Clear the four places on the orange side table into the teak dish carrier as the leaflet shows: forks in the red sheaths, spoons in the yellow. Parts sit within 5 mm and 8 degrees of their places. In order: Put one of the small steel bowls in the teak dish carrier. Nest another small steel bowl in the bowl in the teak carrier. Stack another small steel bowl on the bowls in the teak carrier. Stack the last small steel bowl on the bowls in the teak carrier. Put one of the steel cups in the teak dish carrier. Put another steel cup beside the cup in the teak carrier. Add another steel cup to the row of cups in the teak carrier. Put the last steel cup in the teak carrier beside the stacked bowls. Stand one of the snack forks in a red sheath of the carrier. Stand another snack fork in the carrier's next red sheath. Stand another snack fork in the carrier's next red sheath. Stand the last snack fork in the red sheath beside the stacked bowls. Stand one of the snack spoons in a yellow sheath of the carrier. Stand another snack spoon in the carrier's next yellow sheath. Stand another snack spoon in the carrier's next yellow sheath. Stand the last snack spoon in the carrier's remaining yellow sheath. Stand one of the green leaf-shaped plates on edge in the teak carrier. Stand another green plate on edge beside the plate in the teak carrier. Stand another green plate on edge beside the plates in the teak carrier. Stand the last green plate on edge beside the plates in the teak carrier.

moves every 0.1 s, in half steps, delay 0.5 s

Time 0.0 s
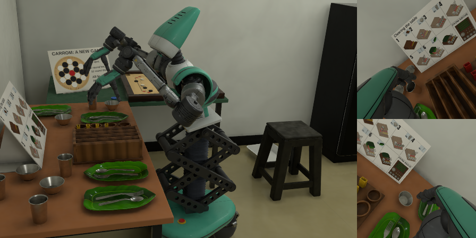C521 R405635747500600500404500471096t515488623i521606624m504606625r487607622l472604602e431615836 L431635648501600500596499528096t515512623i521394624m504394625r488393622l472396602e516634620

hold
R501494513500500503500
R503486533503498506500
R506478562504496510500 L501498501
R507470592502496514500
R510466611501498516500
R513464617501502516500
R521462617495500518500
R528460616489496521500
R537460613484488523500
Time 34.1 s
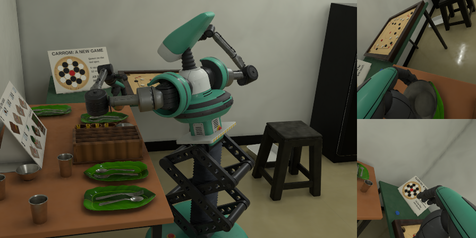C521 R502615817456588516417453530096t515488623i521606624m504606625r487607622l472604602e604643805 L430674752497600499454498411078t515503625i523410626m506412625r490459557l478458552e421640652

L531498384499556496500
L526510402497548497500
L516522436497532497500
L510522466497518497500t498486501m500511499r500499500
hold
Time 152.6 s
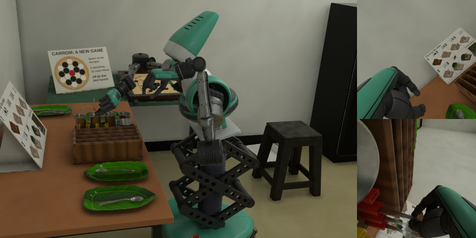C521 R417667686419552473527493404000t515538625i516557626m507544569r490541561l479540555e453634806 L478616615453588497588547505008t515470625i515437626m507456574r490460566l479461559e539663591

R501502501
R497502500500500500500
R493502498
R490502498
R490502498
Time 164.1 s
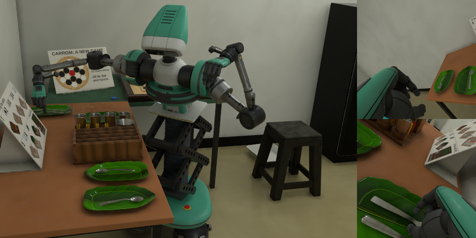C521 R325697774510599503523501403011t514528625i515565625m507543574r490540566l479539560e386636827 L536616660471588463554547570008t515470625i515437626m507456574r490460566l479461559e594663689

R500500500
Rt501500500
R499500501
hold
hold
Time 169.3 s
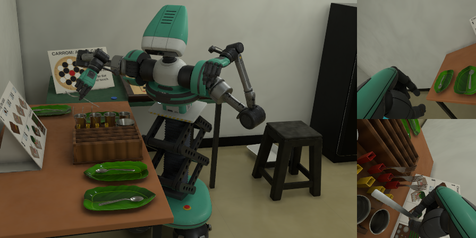C521 R395653706444583500508506400000t516538624i517555626m507543569r490541561l479540555e375629800 L536616660471588463554547570008t515470625i515437626m507456574r490460566l479461559e595662689

R536540480487486534500t500502501i500498501
R517538492491490522500
R506524497i500496499
R501508499500498503500t500506498i501494498m500500498r500500498l501500498
Rm501500497r500500497
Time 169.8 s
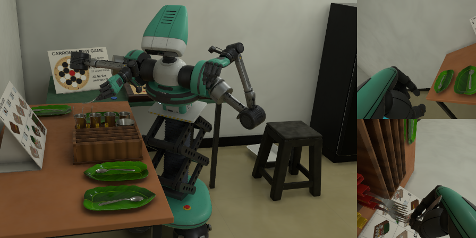C521 R418649691412546486517501401000t515540624i517552625m507543569r490541561l479540555e380622758 L536616660471588463554547570008t515470625i515437626m507456574r490460566l479461559e594662689

Rm501500497l501500497
R499498501m500500497r500500497
R499492501500502500500m500500497l500501498
R499482501
R493474504500504500500
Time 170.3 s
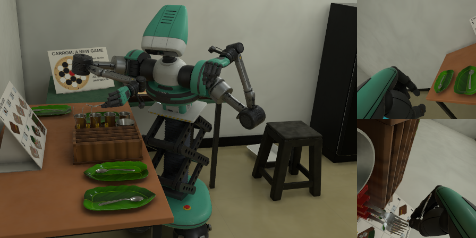C521 R423656688407528476524498403000t515540625i517551626m506543574r490541565l479539559e384624749 L536616660471588463554547570008t515470625i515437626m507456574r490460566l479461559e594663689

R483472505500510500500i501494498m500500499r499501499
R464474506500516500500
R449476507500520500500e489486526
R443476509500522500500
R443476509500522500500
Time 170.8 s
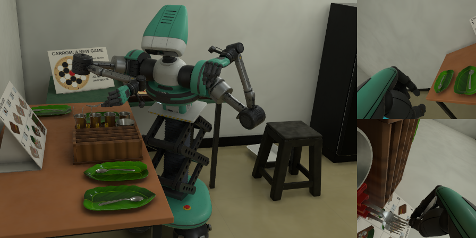C521 R423654688407528477523498403000t515540625i517551626m506543569r491541561l479540555e384623749 L536616660471588463554547570008t515470625i515437626m507456574r490460566l479461559e594663689

R443476509500522500500
R442480511500522500500
R443488515500520500500
R441494519500516500500e486500541
R444502525499514501500e484504545
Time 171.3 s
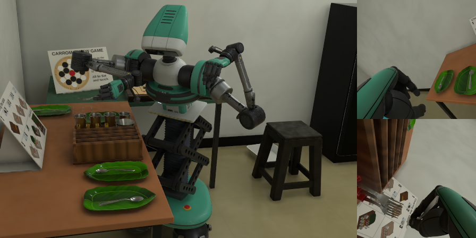C521 R412647690404528491509498400000t515540625i517551626m506543568r490541561l479540555e382620755 L536616660471588463554547570008t515470625i515437626m507456574r490460566l479461559e594663690

R447512531499512501500e484506550
R451518532500510500500e484512553
R451518532500508500500
R452522534501506501500
R451520535501506501500
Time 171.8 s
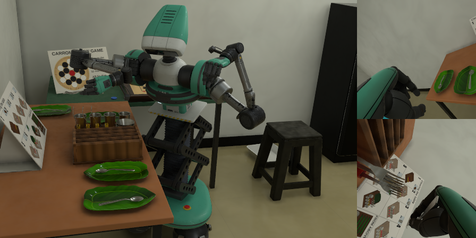C521 R396643694405528509490498401000t515540625i517551626m506543568r490541561l479540555e378620764 L536616660471588463554547570008t515470625i515437626m507456574r490460566l479461559e594663690

R451522535500508500500
R451522532500508500500
R452520534500508500500
R452520534500508500500
R452522534500506500500
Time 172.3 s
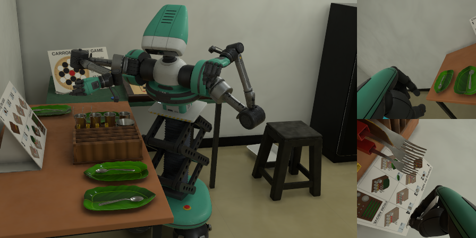C521 R382648703406528517481497402000t515540625i517551626m506543568r490541561l479540555e374624778 L536616660471588463554547570008t515470625i515437626m507456574r490460566l479461559e594663690

R453522535500504500500
R458524534500504500500
R461526534499502499500
R463526534
R466526534500500497500
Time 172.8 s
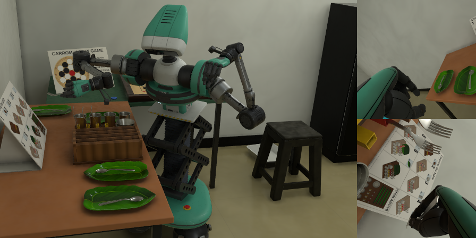C521 R369654712407528524474498403000t515540625i517551626m506543568r490541561l479540555e374629794 L536616660471588463554547570008t515470625i515437626m507456574r490460566l479461559e594663690

R466528534500498497500
R466528534499498496500
R468528533497498497500e529514555
R468530533499496499500e528516551
R468528533500496497500e531512548
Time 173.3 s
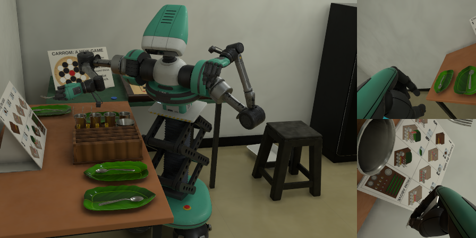C521 R358661721408529527471497404000t515540625i517551626m506543568r490541561l479540555e377634809 L536616660471588463554547570008t515470625i515437626m507456574r490460566l479461559e594663690

R469528534499498496500e530508544
R469528534497498497500e530506541
R469530534500498497500
R471526530500498497500
R476520525499498499500
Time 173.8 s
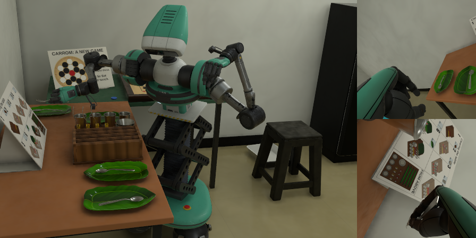C521 R349669730409532525473498404000t515540625i517551626m506543568r490541561l479540555e384637823 L536616660471588463554547570008t515470625i515437626m507456574r490460566l479461559e594663689

R487512515499498499500
hold
hold
hold
hold
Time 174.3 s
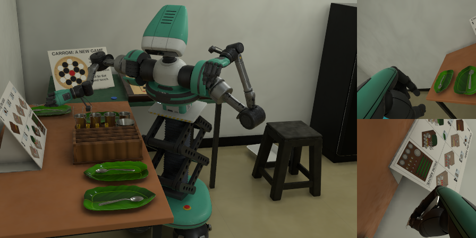C521 R340677738409535523475498403000t515540625i517551626m506543568r490541561l479540555e391638833 L536616660471588463554547570008t515470625i515437626m507456574r490460566l479461559e594663689

R497510500499500493500
R496522498496500487500
R496530498496500484500
R496532498496500484500
R494530500495500483500
R494530500495500483500
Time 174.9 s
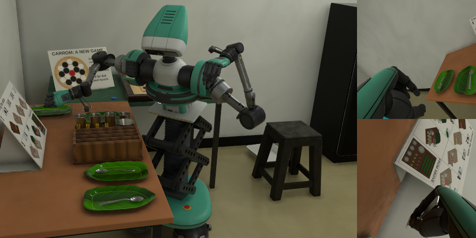C521 R338679740409536522476498403000t515540625i517551626m506543568r490541561l479540555e392638835 L536616660471588463554547570008t515470625i515437626m507456574r490460566l479461559e594663689

R496526501496500484500
R496526501496500484500e501504504
R496524501496498484500e503506500
R496524501496498484500e501504501
R496522501498500486500
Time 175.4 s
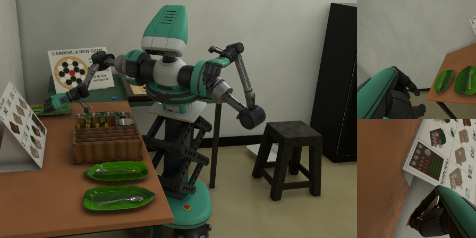C521 R337687740415549521475498403000t515540625i517551626m506543568r490541561l479540555e392638835 L536616660471588463554547570008t515470625i515437626m507456574r490460566l479461559e594663689

R496516501498500489500
R500510500497500494500
hold
hold
hold
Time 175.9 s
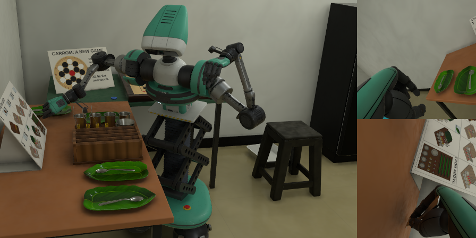C521 R336695740424562518476499403000t515540625i517551626m506543568r490541561l479540555e392639835 L536616660471588463554547570008t515470625i515437626m507456574r490460566l479461559e594663690

R500502500
R500506500
R500510500
R500510500
R500508500
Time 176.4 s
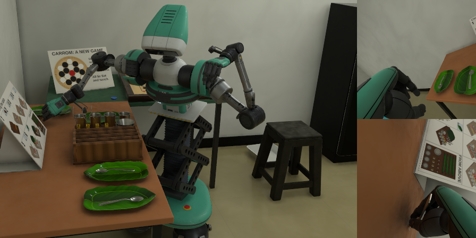C521 R336697740427566518475499403000t515540625i517551626m506543568r490541561l479540555e392639835 L536616660471588463554547570008t515470625i515437626m507456574r490460566l479461559e594663690

R500508500
R500506500
hold
hold
Rt501503499i501497499
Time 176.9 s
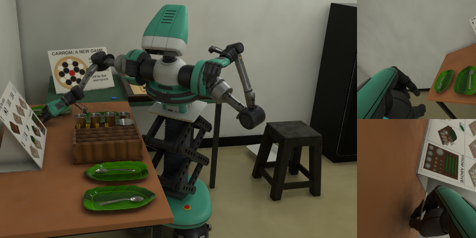C521 R336699740427566518475499403000t515540625i517551626m506543568r490541561l479540555e391639834 L536616660471588463554547570008t515470625i515437626m507456574r490460566l479461559e594663690

Rt500496500i499505501m500500503r500500502l500500502
Rt500488500i498514500m500500505r500499505
Rt500486500i498516500m500500505
Ri499516499l500500502
Ri499508500
Ri500502500m500500501
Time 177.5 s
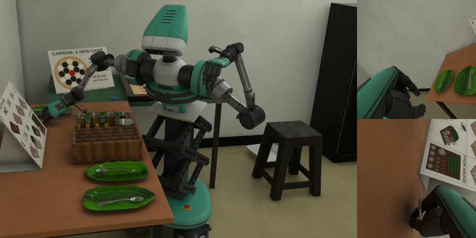C521 R336701740427566518475499403000t515540625i517551626m506543568r490541561l479540555e391639834 L536616660471588463554547570008t515470625i515437626m507456574r490460566l479461559e594663690

hold
Rl501499501
hold
hold
hold
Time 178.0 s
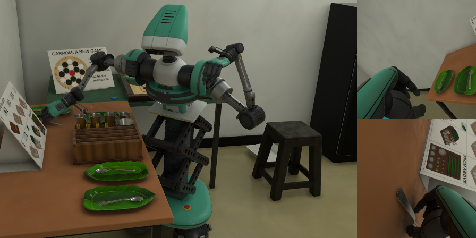C521 R336701740427566518475499403016t515526625i515569625m506543574r490540566l478540558e391639834 L536616660471588463554547570008t515470625i515437626m507456574r490460566l479461559e594663690

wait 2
R500492500
R501480501
R501470501
R500462500
R500462500
R501466501
R500476503
R499488501
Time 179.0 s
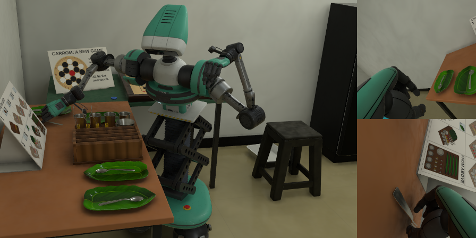C521 R336699740427566518475499403016t515525625i515569625m506543574r490540566l479539559e392639834 L536616660471588463554547570008t515470625i515437626m507456574r490460566l479461559e594663690

hold
hold
R507480493499510499500t500504500i500497500
R519458485496520498500t500506500i500495500
R539440469492534500500i500495500
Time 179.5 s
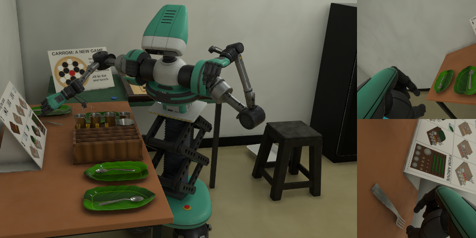C521 R336690740427566518475499403016t515525625i515569625m506543574r490540566l479539559e393638836 L536616660471588463554547570008t515470625i515437626m507456574r490460566l479461559e594663690

R555428454487544501500t500503499i500497499
R570426443484550501500t500505499i500495499m500500497r500500498l500500498
R577428439482554501500t500502500i500498500m500500499r501500500l501500500
R577434439480550502500t500503499i500496499m500500498r500500498l500500499
R570444446483544502500t500502499m500500498r500501498l500500498e465458369
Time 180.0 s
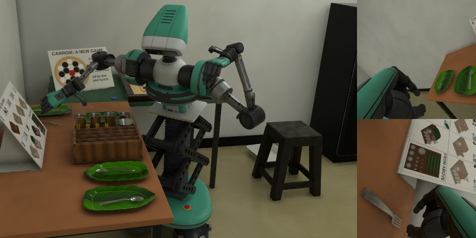C521 R338685739429566522468497405012t515528625i515566626m506543574r490540566l479539559e391638834 L536616660471588463554547570008t515470625i515437626m507456574r490460566l479461559e594663690

R554460461486532502500t500498500i500501500m500500502r500500501l500500501e484464398
R536474472490520501500r500500502e494450432
R535478473490518501500e508420438 Le499500499
R541468468487522501500e522392430
R558460457480528502500e540384414
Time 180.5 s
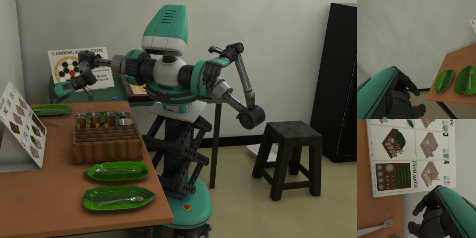C521 R356667725442571540431484429004t515534624i515561625m507543573r490540565l479539559e376632806 L536616660471588463554547570008t515470625i515437626m507456574r490460566l479461559e594663690

R577450442474534502500e559382402
R589448434467532500500e570402405
R593452433465524497500e567430422
R594462434462512492500e557452441
R596468433459502489500e545466458
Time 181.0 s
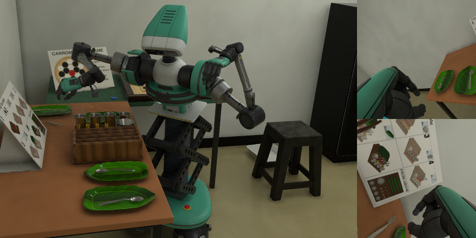C521 R368658717451576544417475450006t515532624i516562625m507543575r490540566l479539560e376613784 L536616660471588463554547570008t515470625i515437626m507456574r490460566l479461559e594663689

R590484438460490483500e524486475
R581502444461478476500e502502493
R558518460470476476500
R531528477478480482500
R512524492488488490500
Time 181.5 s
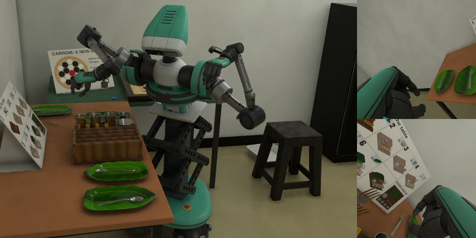C521 R391646699461588529408466481006t515532624i516562625m507543575r490540566l479539560e393590762 L536616660471588463554547570008t515470625i515437626m507456574r490460566l479461559e594663689

R503510497495494494500
hold
hold
R499502501
R493514498501502501500
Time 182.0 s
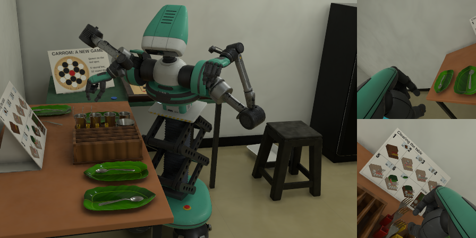C521 R410648685476597497406476476006t515532624i516562625m507543575r490540566l479539560e394590759 L536616660471588463554547570008t515470625i515437626m507456574r490460566l479461559e594663689

R487528498
R490532498
R497530500
R500518500
hold
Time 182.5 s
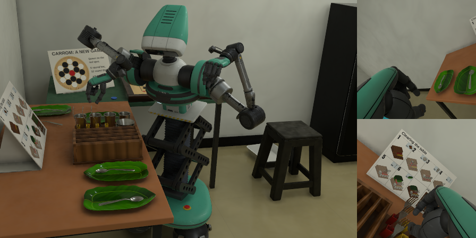C521 R411650685479598494406478474006t515532624i516562625m507543575r490540566l479539560e393591760 L536616660471588463554547570008t515470625i515437626m507456574r490460566l479461559e594663689

hold
hold
Rt500504500i500497500
hold
Ri500497500
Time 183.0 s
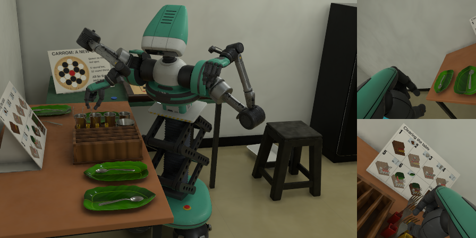C521 R409657684478597495406478475006t515532624i516562625m507543575r490540566l479539560e392594758 L536616660471588463554547570008t515470625i515437626m507456574r490460566l479461559e594663689

Rt500503500i500497500
Rt500503500i500497500
Rt500503500i500496500
Rt500503500i501496500
Rt500503500i501496500
Rt500503500i501496500
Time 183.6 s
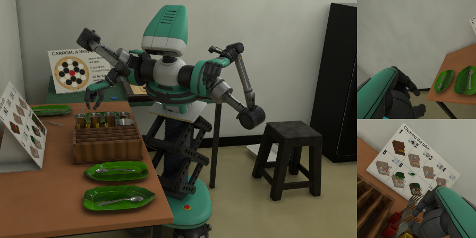C521 R409657685478597495406478475001t515535624i516559625m507543575r490540566l479539560e392594758 L536616660471588463554547570008t515470625i515437626m507456574r490460566l479461559e594663689

Rt500501500i500499500
Rt500503499i500496499m500500497r500500498l500500498
Ri500497498r500500497
Rt500505498i500494498m500500497l500500497
Rt500505499i501495499m500500497r500500497
